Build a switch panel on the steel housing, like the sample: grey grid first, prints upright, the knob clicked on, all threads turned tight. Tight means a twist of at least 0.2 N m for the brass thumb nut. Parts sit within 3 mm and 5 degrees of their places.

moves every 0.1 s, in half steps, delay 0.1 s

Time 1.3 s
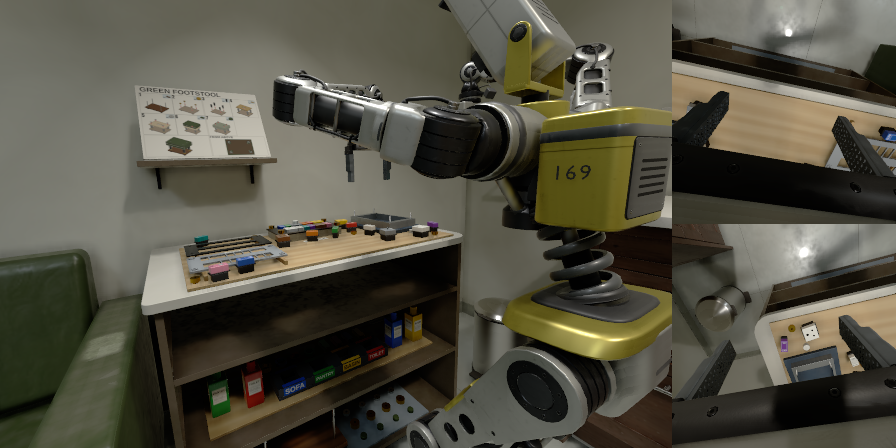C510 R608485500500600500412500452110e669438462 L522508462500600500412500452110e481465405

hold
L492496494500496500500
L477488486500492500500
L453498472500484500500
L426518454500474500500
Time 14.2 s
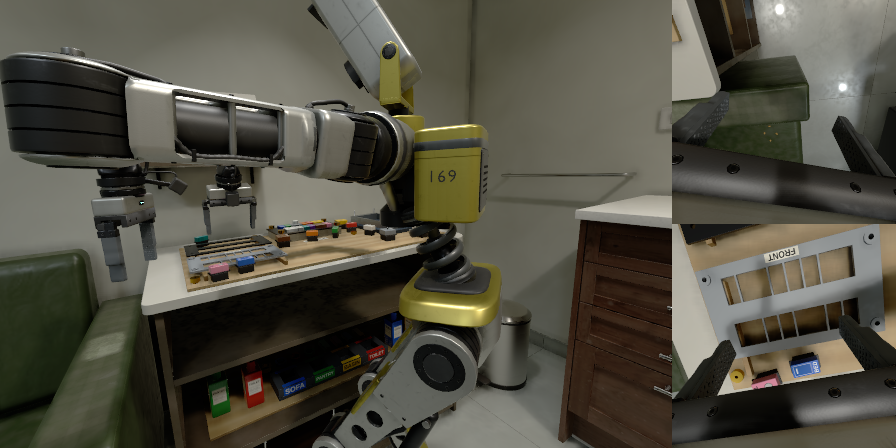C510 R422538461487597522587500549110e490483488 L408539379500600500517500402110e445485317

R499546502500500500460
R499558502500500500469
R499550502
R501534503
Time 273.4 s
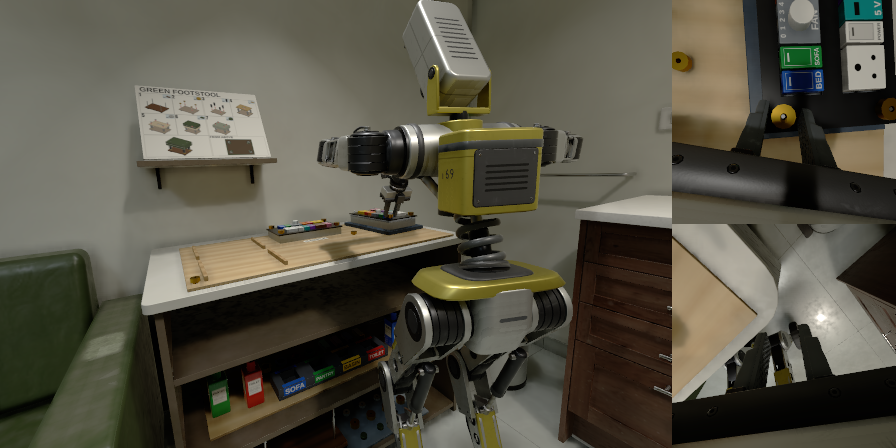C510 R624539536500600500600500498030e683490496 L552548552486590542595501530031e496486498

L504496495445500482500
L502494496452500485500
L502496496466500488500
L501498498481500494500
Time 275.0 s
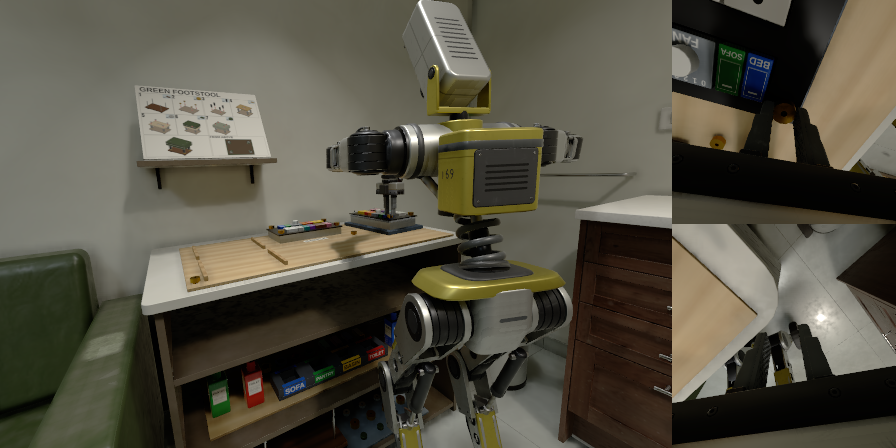C510 R624539536500600500600500498030e683490496 L553547551500600500552500414022e503490500

L500502500500618500500
L500502500500618500500
L500502500498618499500
L500502500498618499500
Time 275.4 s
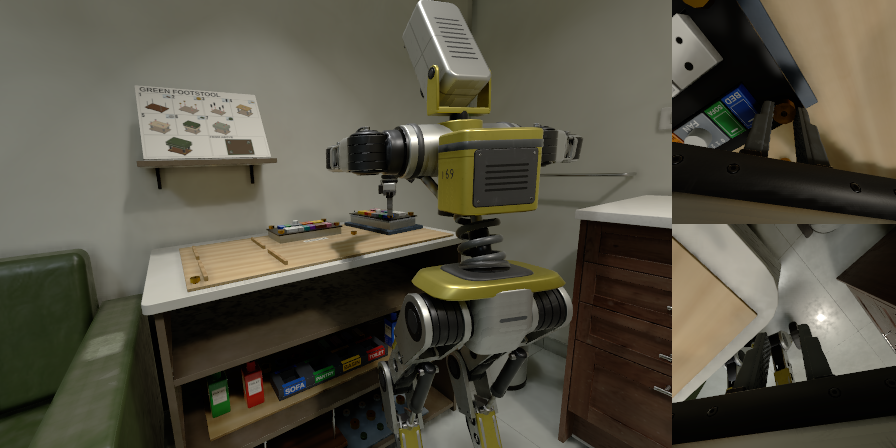C510 R624539536500600500600500498030e683490496 L553547551500600500467500406022e502490500

L500502500500618500500
L500502500500618500500
L500502500500618500500
L500502500498618499500
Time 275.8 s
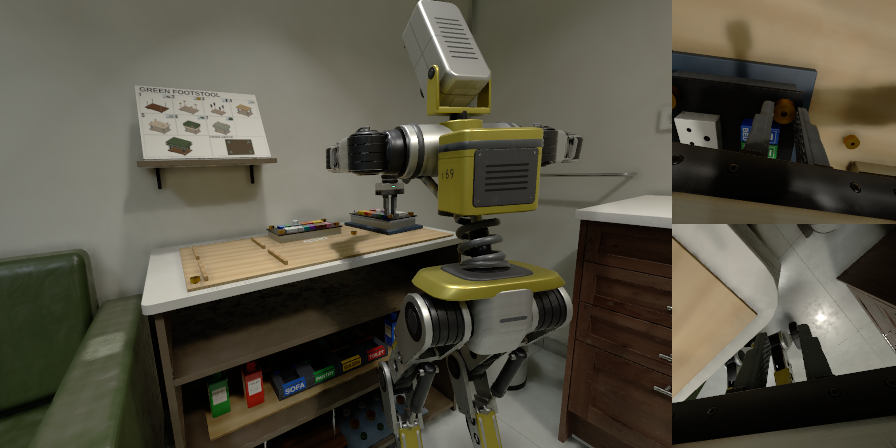C510 R624539536500600500600500498030e683490496 L553547551500600500406500465022e502490500

L500502500498618499500
L500502500500604500510
L500502500500522500508
L500500500500434500500
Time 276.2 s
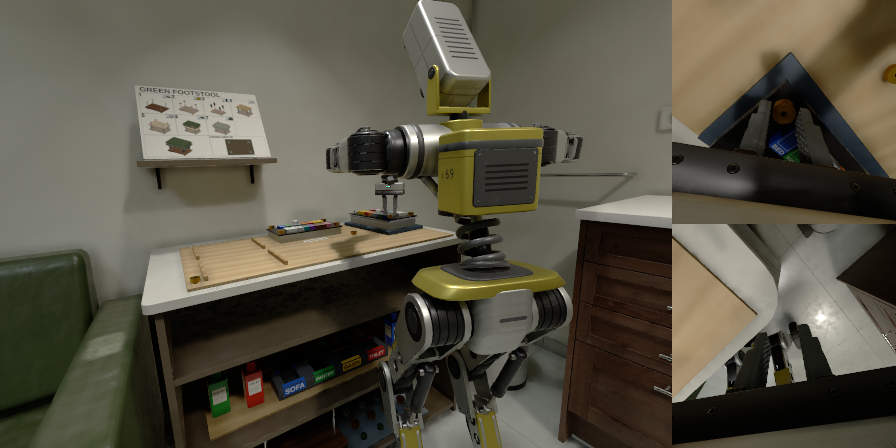C510 R624539536500600500600500498030e683490496 L553547551500600500408500539032e502490500

L500498500500392500500
L500498500500386500500
L500500500500384500500
L500500500500384500500
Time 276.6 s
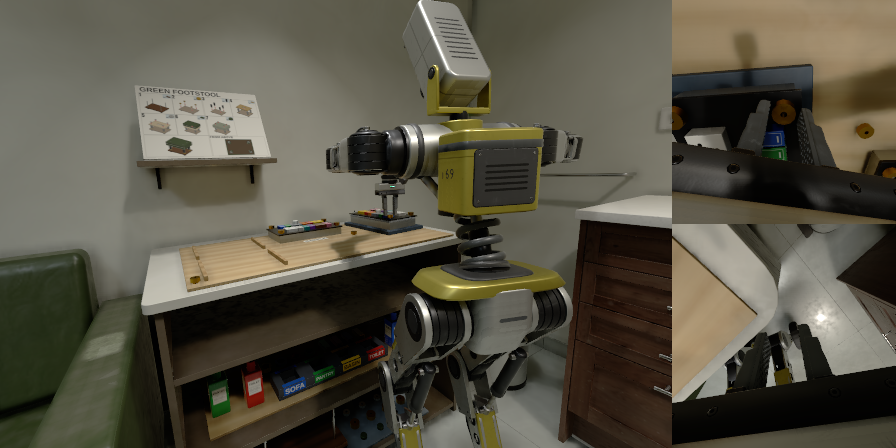C510 R624539536500600500600500498030e683490496 L553547551500600500407500463030e502491500

L500500500500384500500
L500500500500384500500
L500500500500384500500
L500500500500384500500
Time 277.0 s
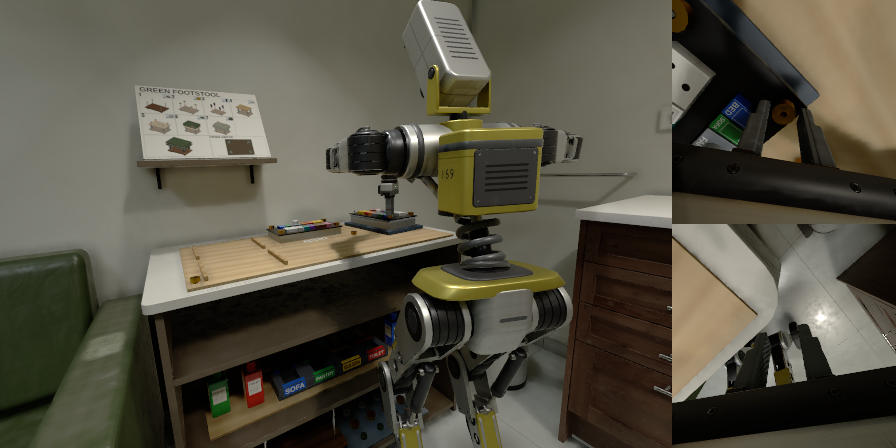C510 R624539536500600500600500498030e683490496 L553547551500600500468500405030e502491500

L500500500499384502500
L500500500499384502500
L500500500502386501500
L500500500502386501500
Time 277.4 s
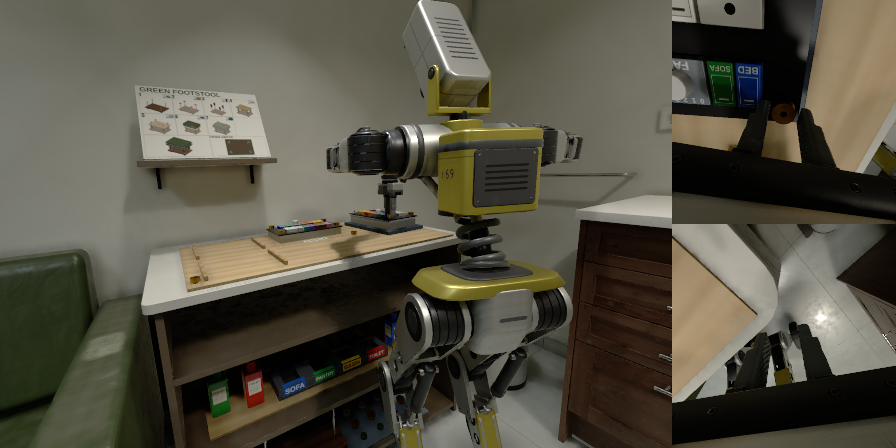C510 R624539536500600500600500498030e683490496 L553547551500600499541499409030e503490500

L500500500500384500500
L500500500500384500500
L500500500500384500500
L500500500500384500500
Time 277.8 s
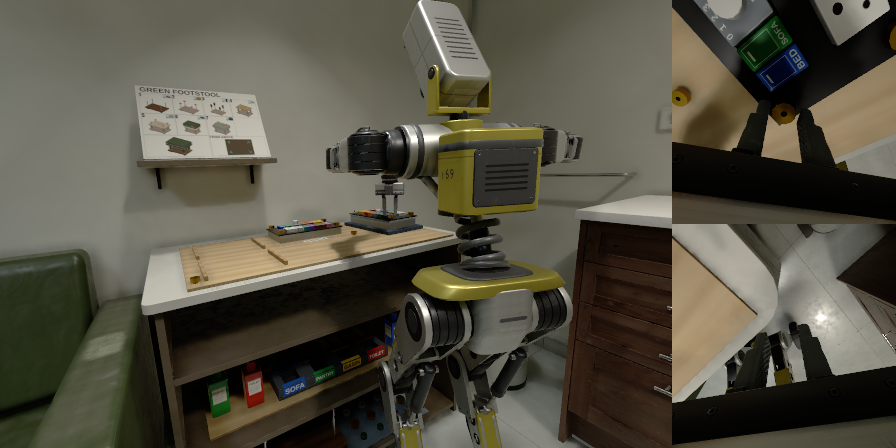C510 R624539536500600500600500498030e683490496 L553547551500600500598500482030e502490500

L500500500500384500500
L500500500500384500500
L500500500500384500500
L500500500499384502500
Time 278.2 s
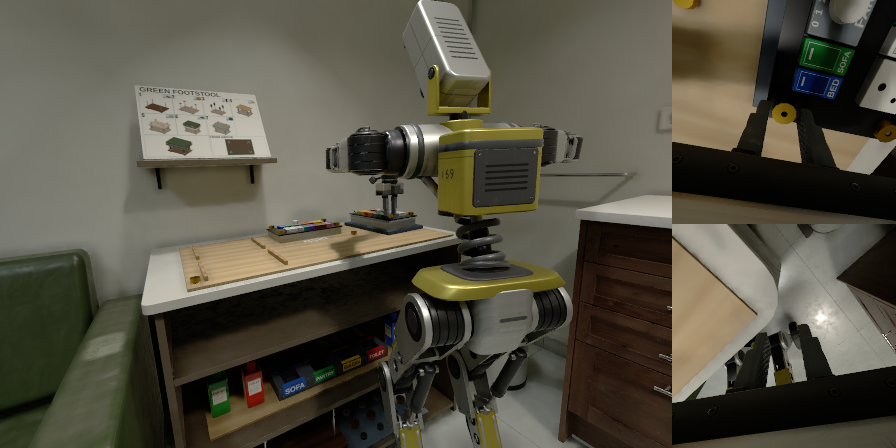C510 R624539536500600500600500498030e683490496 L553547551500600500578500563030e502490500

Re502500501 L500500500499384502500e502490501
L500500500500386500500
L500500500500386500500
L500502500500392500500
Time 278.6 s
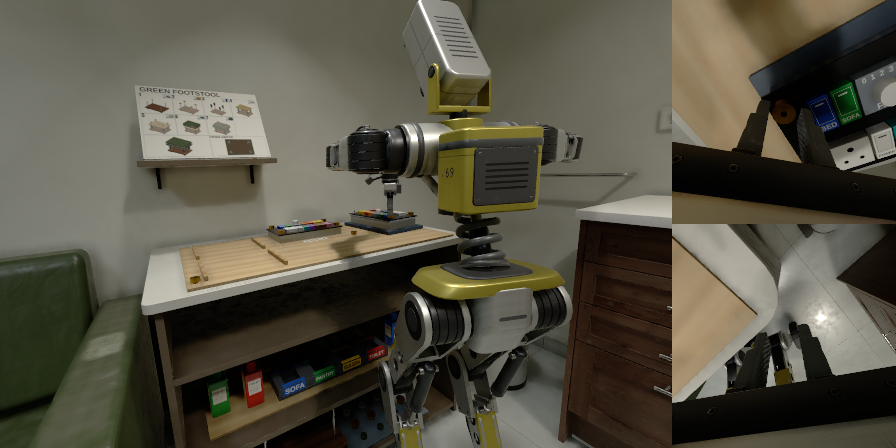C510 R624539536500600500600500498030e683490496 L553547551500600500503500600030e502489500

L500500500500432500500
L500498500500474500500
hold
hold
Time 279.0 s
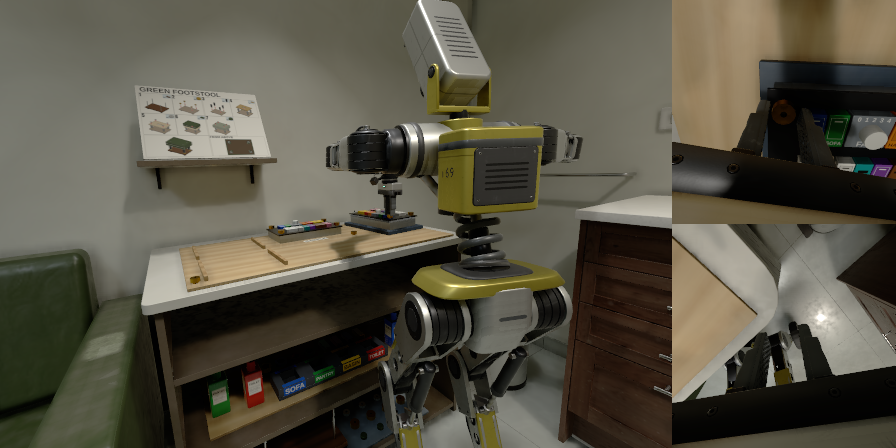C510 R624539536500600500600500498030e683490496 L553547551500600500462500593030e502489500

L500500500500550500488
L500500500500596500500
L500502500500614500500
L500500500500616500500
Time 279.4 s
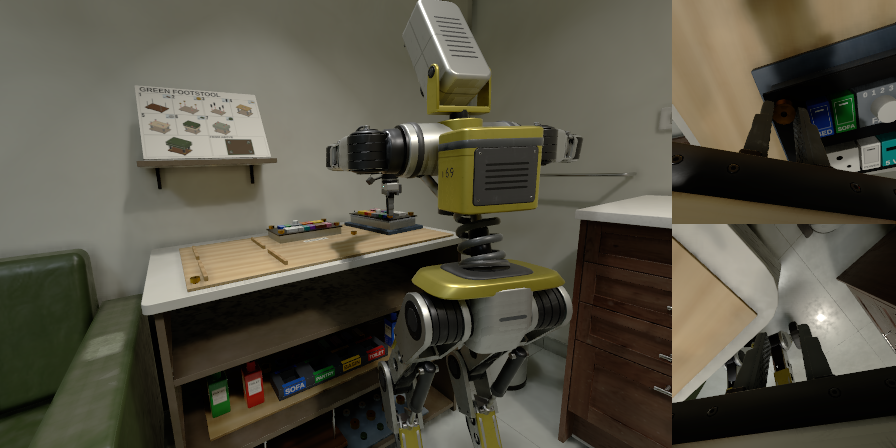C510 R624539536500600500600500498030e683490496 L553547551500600500506500600023e502489500

L500500500500616500495
L500500500500616500500
L500500500500616500500
L500500500500616500500
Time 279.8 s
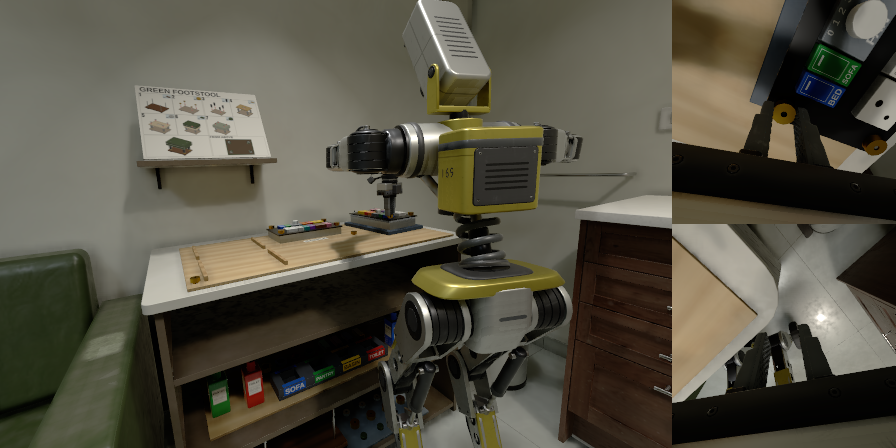C510 R624539536500600500600500498030e683490496 L553547551500600500580500560023e502489500

L500500500500616500500
L501500498500616500500
L501500498500616500500
L500500500498616499500
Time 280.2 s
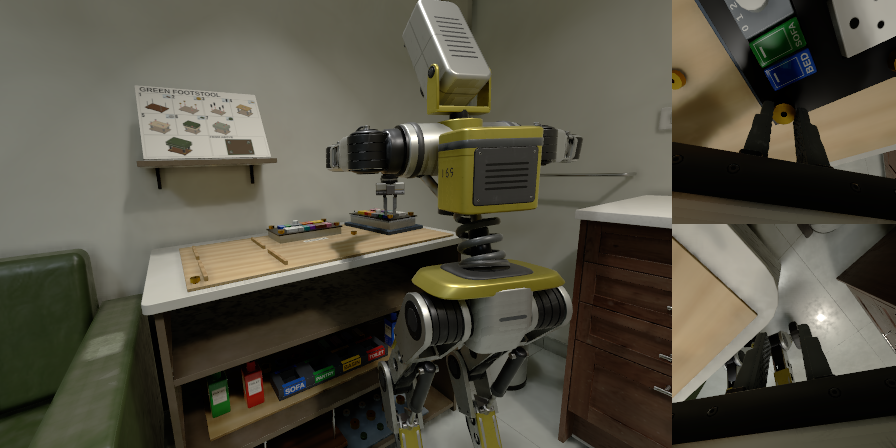C510 R624539536500600500600500498030e683490496 L553547551500600500598500478023e502490500

L500500500498616499500
L500500500500616500500
L500500500500616500500
L500500500500614500500
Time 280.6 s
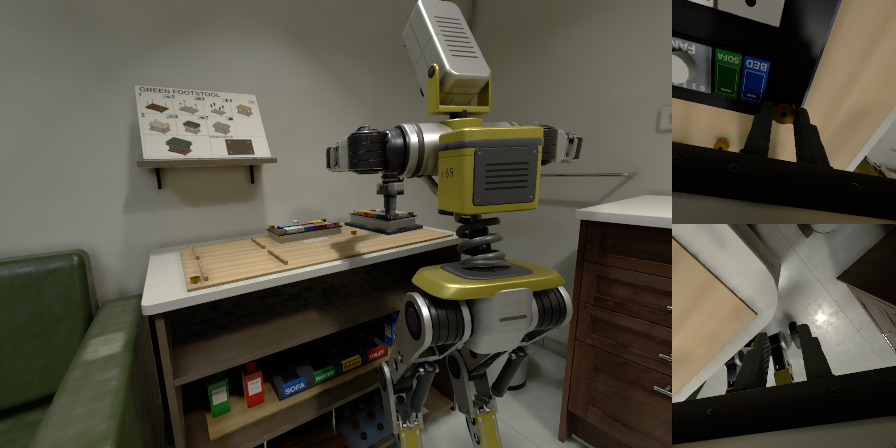C510 R624539536500600500600500498030e683490496 L553547551500600500556500417022e503490500

L500500500500614500500
L500500500500616500500
L500500500500616500500
L500500500498616499500
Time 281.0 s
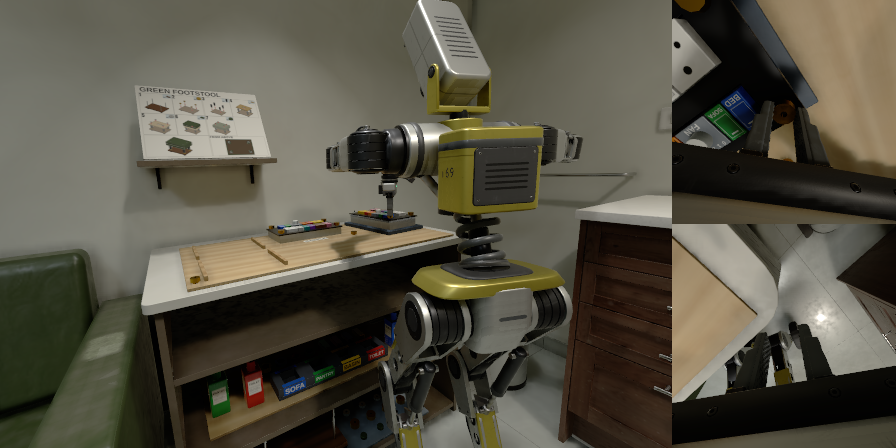C510 R624539536500600500600500498030e683490496 L553547551500600500464500407022e502490500

L500500500498616499500
L500500500500616500500
L500500500500616500500
L500500500500616500500
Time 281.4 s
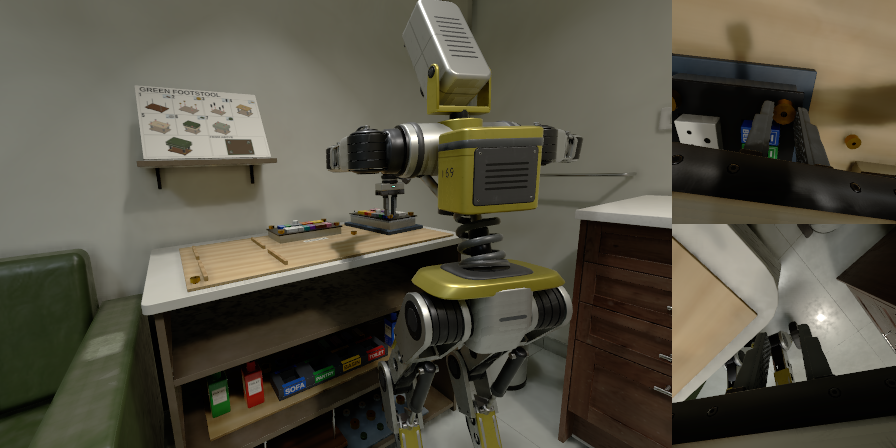C510 R624539536500600500600500498030e683490496 L553547551500600500406500466022e502490500

L500500500500616500500
L500500500500600500510
L500500500500520500508
L500500500500434500500
